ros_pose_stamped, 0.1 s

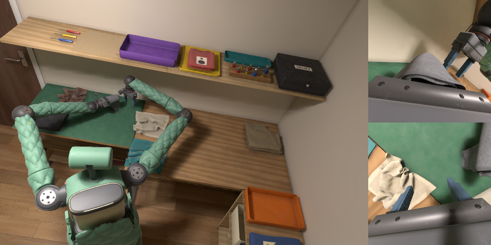R 742 -371 155, -10 5 -99, 86 51 -7, 80. L 832 -280 154, 20 -97 11, -91 -14 39, 4. Base. Camera -683 -39 1547, 58 -36 -73, -38 -91 15
right_pose: {position: {x: 0.7418, y: -0.3710, z: 0.1554}, orientation: {x: -0.496, y: -0.866, z: 0.006, w: 0.057}}
right_gripper: {position: 0.0802}
left_pose: {position: {x: 0.8324, y: -0.2802, z: 0.1539}, orientation: {x: 0.593, y: -0.309, z: 0.469, w: 0.577}}
left_gripper: {position: 0.0042}
base: {forward: 0.0000, left: 0.0000, turn_left: 0.000}

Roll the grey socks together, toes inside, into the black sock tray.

right_pose: {position: {x: 0.7417, y: -0.3759, z: 0.1691}, orientation: {x: -0.532, y: -0.842, z: 0.007, w: 0.084}}
left_pose: {position: {x: 0.8276, y: -0.2753, z: 0.1546}, orientation: {x: 0.564, y: -0.360, z: 0.493, w: 0.556}}
left_gripper: {position: 0.0029}
